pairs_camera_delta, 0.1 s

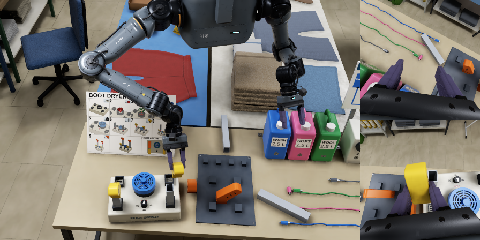R -10 181 1665, 10 99 14, -98 12 -13, 38. L 473 15 1754, 17 98 12, -96 20 -20, 70. Base. Camera 2383, 0 -72 -69

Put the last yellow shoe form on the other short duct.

R: position x=-7 y=+10 z=-7 rotation rx=-0.3 ry=+3.8 rz=+3.8 grip=-38 | L: position x=+0 y=+0 z=+0 | base forward=+0 left=+0 turn_left=+0.0
